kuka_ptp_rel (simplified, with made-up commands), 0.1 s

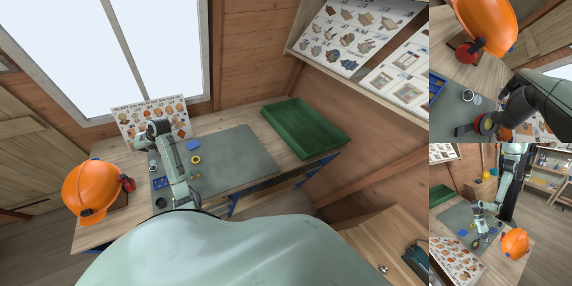R joints 13 24 109 29 -101 -62, 657 -32 150, 27 -18 -94, 54 84 0, 18, tips 20 30 148, 20 83 150, 8 53 90, -13 48 80. Torso joints 586. Base. Head -36 52. Camera 91 -44 780, 50 -36 -78, -59 -81 0

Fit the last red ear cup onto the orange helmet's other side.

PTP_REL {A1 2.30, A2 -0.61, A3 -1.38, A4 3.76, A5 -0.71, A6 -7.74}
GRIP(18.3)
